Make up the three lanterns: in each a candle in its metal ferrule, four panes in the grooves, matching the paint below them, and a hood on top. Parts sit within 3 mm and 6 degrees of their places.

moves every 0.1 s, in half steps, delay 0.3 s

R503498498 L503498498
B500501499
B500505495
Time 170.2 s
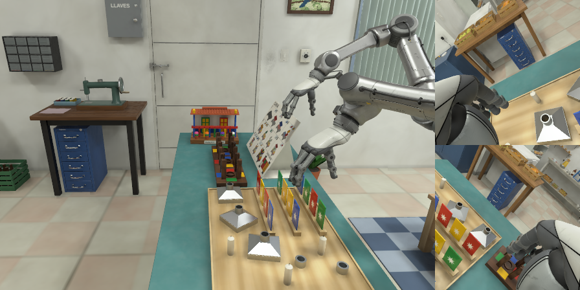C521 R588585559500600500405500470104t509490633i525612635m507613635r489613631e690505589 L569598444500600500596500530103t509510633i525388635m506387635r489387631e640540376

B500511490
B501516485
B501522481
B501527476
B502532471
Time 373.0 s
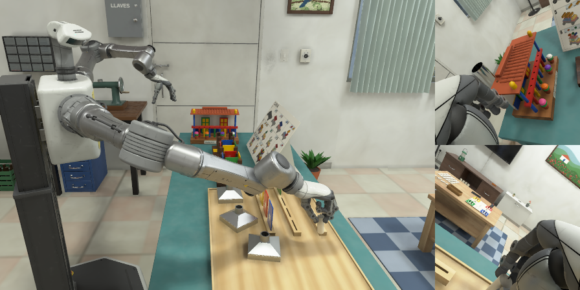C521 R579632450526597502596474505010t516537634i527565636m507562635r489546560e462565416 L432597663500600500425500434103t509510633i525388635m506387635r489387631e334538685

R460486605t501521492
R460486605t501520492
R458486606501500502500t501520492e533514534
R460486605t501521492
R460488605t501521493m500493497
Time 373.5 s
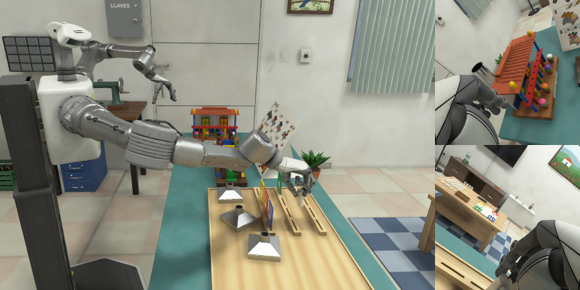C521 R571627474526597502597474504010t516537634i527565636m507562635r488547560e465567418 L432597663500600500425500434103t509510633i525388635m506387635r489387631e334538685

R459488604499500503500t501521493
R459486604t501521492
R460486605501502502500t501521492
R460488605t501521492e546522570
R460488605t501521492i497486495 Le504498500
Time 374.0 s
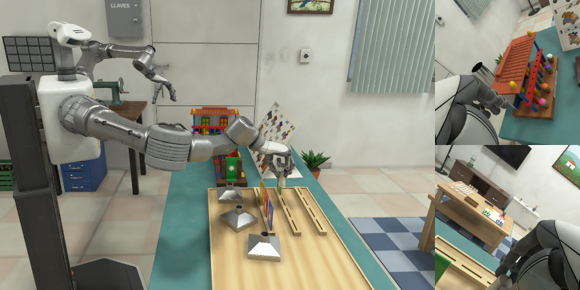C521 R560624505525597502597475504010t516537634i526565635m507562635r488547560e474572428 L432597663500600500425500434103t509510633i525388635m506387635r489387631e334538685

R459486604t501521492
R459486604501500502500t501521492
R459490604t501521492
R461486604t501521492
R460486605t501521492e530514604
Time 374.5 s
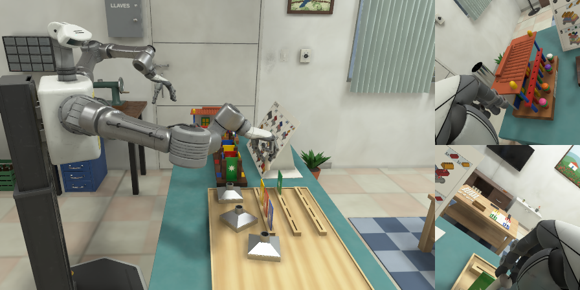C521 R550621533524597502597476503010t516537634i527564635m507562635r488547560e485577445 L432597663500600500425500434103t509510633i525388635m506387635r489387631e334538684

R459488604t501521492e524508603
R460488603501502502500t501521492e519504606
R460486603t501521492
R460486603t501521492m500494497
R460486603t501521492
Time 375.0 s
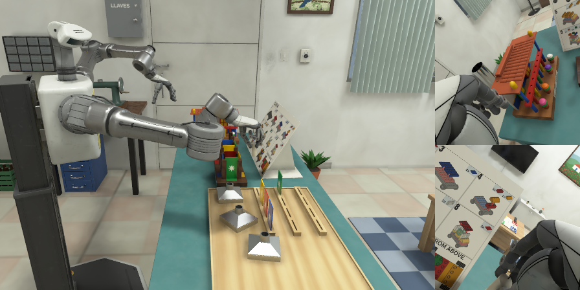C521 R540618560523597502597477503010t516537634i527564635m507562635r488547560e493581469 L432597663500600500425500434103t509510633i525388635m506387635r489387631e334538684

R460488603t501521492e495496609
R459486601t501520492e490490608
R459486601t501520492e483490609
R459486601503502501500t501520492e476492609
R461486600t501521493i496486495e470494606
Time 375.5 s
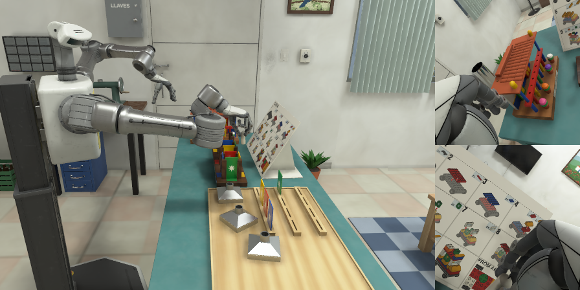C521 R531615588522598502598478501010t516537634i527565636m507562635r488547560e495582498 L432597663500600500425500434103t509510633i525388635m506387635r489387631e334538684

R461486600t501521493e464488605
R461490600t501521493e457488605
R461500600t501521493e450492604
R462516594t501521492e444502596
R471550570t501521492e451522573
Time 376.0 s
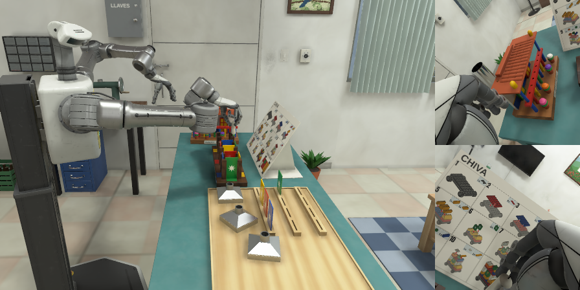C521 R521612616521598502598479500010t516537634i526565636m507562635r488547560e489579525 L432598663500600500425500434103t509510633i525388635m506387635r489387631e334538684

R483576541t501521492e464538541
R494580513t501520493m500494498
R500562500503500501500t500520493
R501536494t500520492
Rt500520492
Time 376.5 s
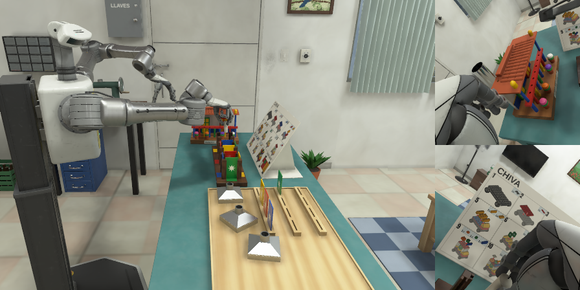C521 R513621638522598502598478500010t516537634i526565636m507562635r488547560e477582546 L431597664500600500425500434103t509510633i525388635m506387635r489387631e334538684

R498500497t500520492
Rt500520492
R498502497t500520492
R497518495498500501500t500520493
R495536496t500520493
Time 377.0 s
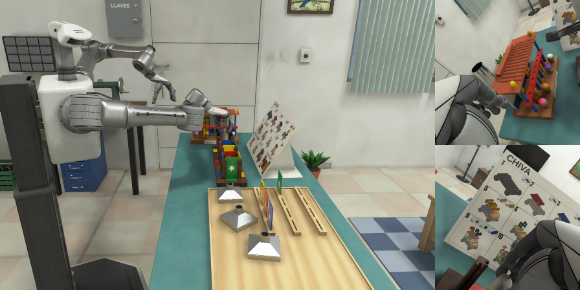C521 R513630638521598503598479500010t516537634i526565636m507562635r488547560e476587546 L432597663500600500425500434103t509510633i525388635m506387635r489387631e334538684

R495542496t500520493
R498536497499500498500t500521493
R498528497t500521493
R499522498t500521493
R501520497t500521492e494504506
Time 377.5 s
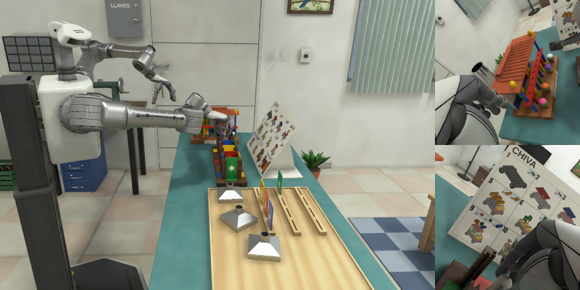C521 R512636638521598502598479500010t516537634i526565636m507562635r488547560e475590546 L432597663500600500425500434103t509510633i525388635m506387635r489387631e334538684

R501522497t500521492
R501516497t500521492
Rt500520492
R500502496t500520492i497485494
Rt500520492
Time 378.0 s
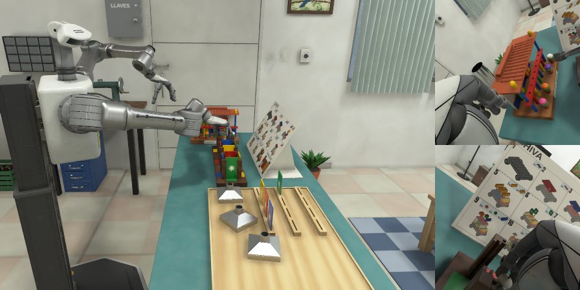C521 R513643638522598501598478500010t516537634i526565636m507562635r488547560e473593547 L431597663500600500425500434103t509510633i525388635m506387635r489387631e334538684

Rt500519493i497486495
Rt500509497i499493498m500497499
Rt500501500i500501500m500500501
Rt500499500m500501500
Ri499501500m500501500
Rt500499500m500501500
Rt500499500i500501500m500502500
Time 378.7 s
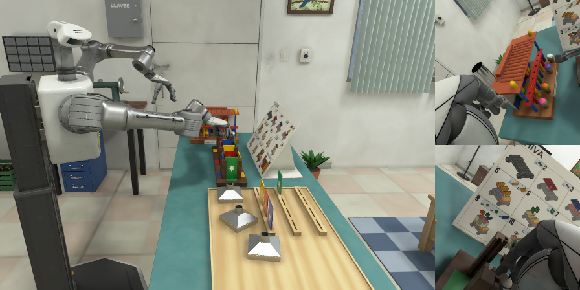C521 R513644638522598502598478500012t516536634i527566636m507563636r488547560e473593547 L432597663500600500425500434103t509510633i525388635m506387635r489387631e334538684

Rt499495500i500505500m500507500r500499501
Rt499494500m500509500r500498505
Rt499497500i499503499m500506500r501497507
Ri500500499m500501500r501497507
R499490498i500499500r500500502
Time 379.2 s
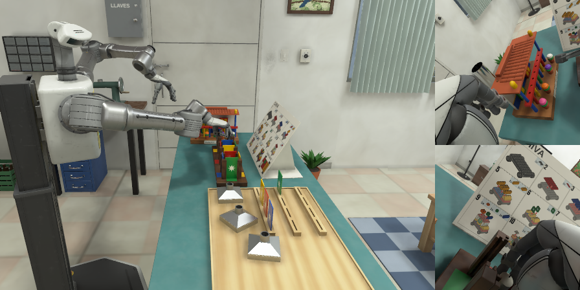C521 R513644638521598501598479500020t516532634i526570636m507568635r489546561e473594547 L432597663500600500425500434103t509510633i525388635m506387635r489387631e334538684

R499480498r500500503
R501462497r500500504
R500444496
R498440497
R498450497
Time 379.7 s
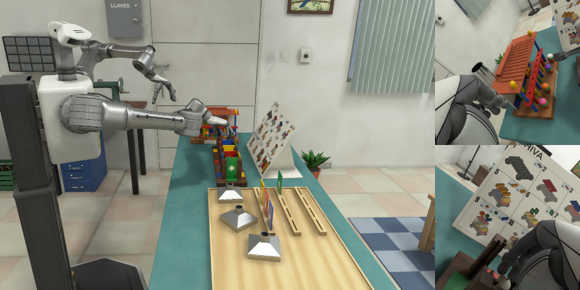C521 R513642638521598501598479500024t515530634i526571636m507571635r489544568e473593547 L432597663500600500425500434103t509510633i525388635m506387635r489387631e334538684

R501466497
R501484497
hold
hold
R499494494i500499500
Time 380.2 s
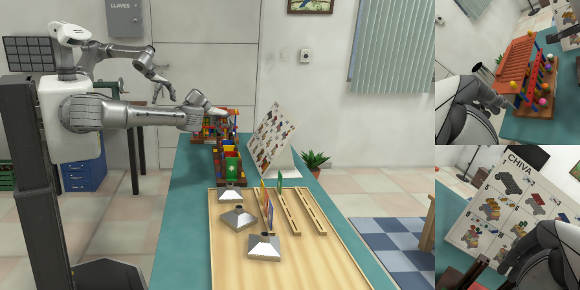C521 R513630638521598502598479500024t515530634i526571636m507571635r489544571e475587547 L432597663500600500425500434103t509510633i525388635m506387635r489387631e334538684

R500474486
R505456471t500506499i499496499m500497499r500500499e521476480
R514460439501500502500t500501500i500498500m500499500r500499500e539482450
R524474410t500503500i500498500m500498500r500499500e551492423
R530490394499500503500t501509498i500495499m500495499r500500498
R530498389498498504500t500501500i500499500m500499500r500501500
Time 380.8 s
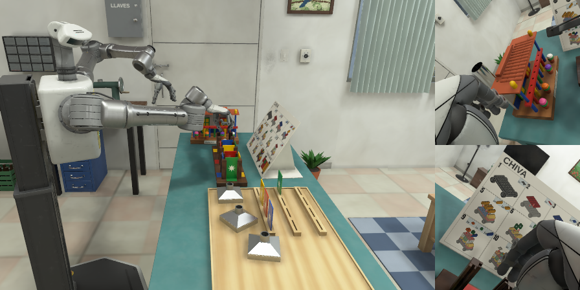C521 R513626635521598502598479500022t515532634i526569635m507570635r489544571e478585544 L432598663500600500425500434103t509510633i525388635m506387635r489387631e334538684

R528502390498498504500t500497500i500502500
R528504390e533508397
R528504390499500503500e527502396
R530504389499500506500e520502393
R530504389499498506500t500500501e514502394
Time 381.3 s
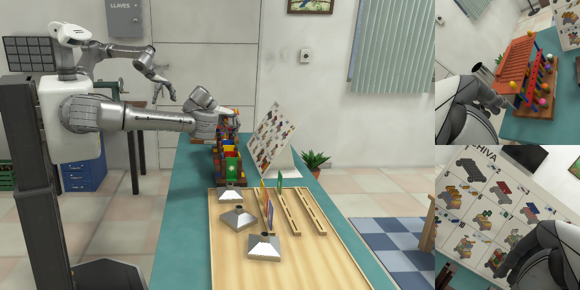C521 R520623610520598502598480501015t516536633i525566635m507567635r489544571e490586519 L432597663500600500425500434103t509510633i525388635m506387635r489387631e334538684

R530504389498498504500e508500396
R528504390498500504500e503496395
R528504390498500504500e497494396
R529504392500498504500e490494393
R529502392e485488396
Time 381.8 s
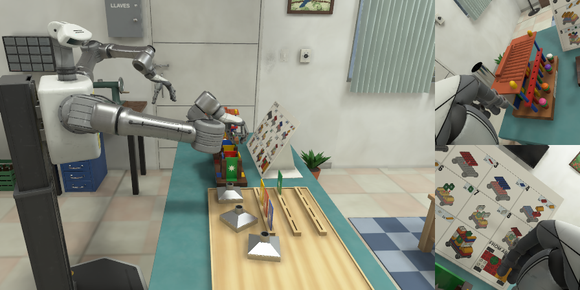C521 R527624582517599502599483503019t516533634i525568635m507568635r489544571e495586491 L432597663500600500425500434103t509510633i525388635m506387635r489387631e334538684

R528504390499500503500e480484399
R529504392498500504500e476480404
R529504392498498504500e471478408
R529502392499498503500e466478411
R527502391e461472411
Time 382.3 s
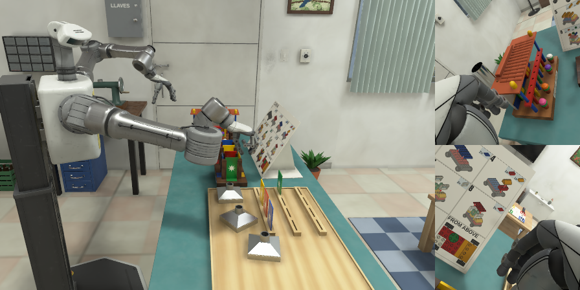C521 R534626554514599502599486504019t516533635i525568635m507568635r489544571e491583462 L432597663500600500425500434103t509510633i525388635m506387635r489387631e334538684

R527504391499500503500
R528504393
R527502400499500503500
R520510422
R513516449
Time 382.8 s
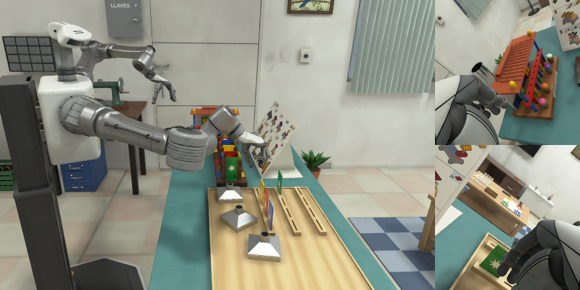C521 R542627525511599501599489505019t516533635i525568635m507568635r489544571e481577438 L432598663500600500425500434103t509510633i525388635m506387635r489387631e334538684

R504512476
R500502493
hold
hold
hold
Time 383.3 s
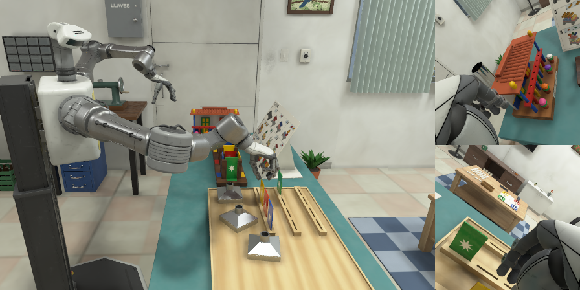C521 R546630508510599501599490505019t516533635i525568635m507568635r489544571e473573427 L432597663500600500425500434103t509510633i525388635m506387635r489387631e334538684

hold
R497500502
hold
R497498502
hold
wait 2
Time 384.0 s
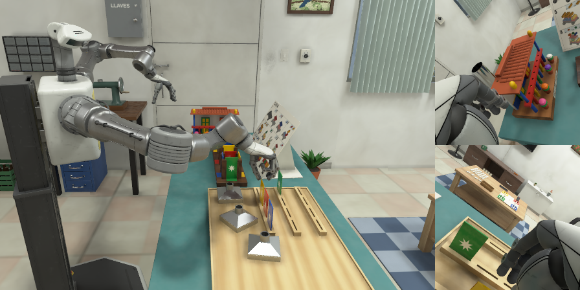C521 R546630508510599501599490505019t516533635i525568635m507568635r489544571e473573427 L432597663500600500425500434103t509510633i525388635m506387635r489387631e334538684

R497516499
R497534499
R497542499
R500538500t500503500i500499500m500499500
R497524499t501506500i500496500m500495500
R497510499
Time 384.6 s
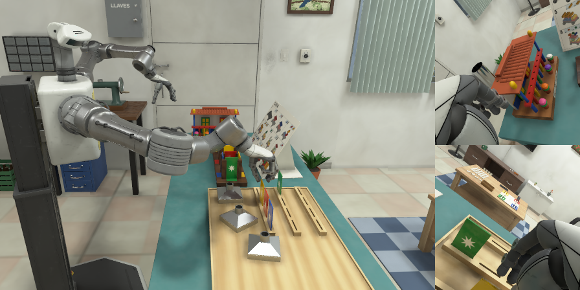C521 R546633508510599501599490505019t516533635i525568635m507568635r489544571e474575427 L432597663500600500425500434103t509510633i525388635m506387635r489387631e334538684

Rt501505500i500496500m500495500
R497502499t501505500i500496500m500495500
Rt501505500i500496500m500495500
Rt501505500i500495500m500495500
Rt500501500i500495500m500499500
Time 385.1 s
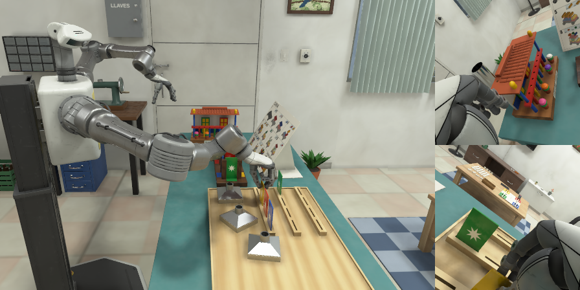C521 R546639508510599501599490505010t517538635i526565635m507563635r489544571e474578428 L432597663500600500425500434103t509510633i525388635m506387635r489387631e334538684

Rt500500499i500495500
Rt501506498i500499499m500497498
Rt502513496i499497498m499494498r500500498
R500494500t502518494i498495497m499492497r500500497
R498472501t502518494i498493497m499492496r500500497e504478502
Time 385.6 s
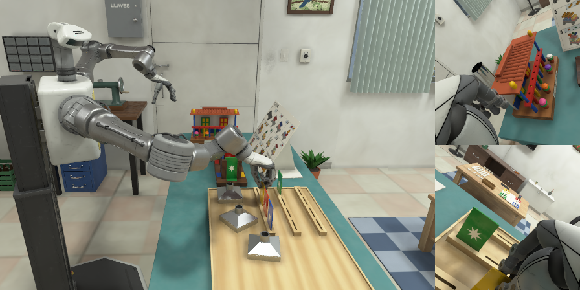C521 R546639509510599501599490505001t517541635i526558636m507559636r489544571e474578428 L432597663500600500425500434103t509510633i525388635m506387635r489387631e334538684

R497444502t502517494r500500497e503466501 Le506498501
R493416511t501516494r500500497
R489402528t501516494i498492497m500492496r500500497
R481408552t501516494r500501497
R474420572500498500500t501516494r500501497
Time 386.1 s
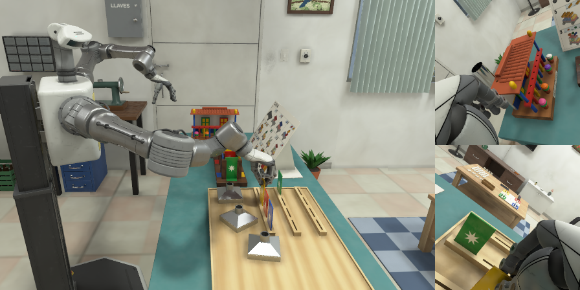C521 R546634509510599501599490505000t518545634i526559635m506558635r489544568e474575428 L432597663500600500425500434103t509510633i525388635m506387635r489387631e334539684

R470440587t501516494r500501497
R468454596t501516494r500501497e549504575
R464468600t501516494e548502585
R463474603t501516494r500501499
R463480603t501516494
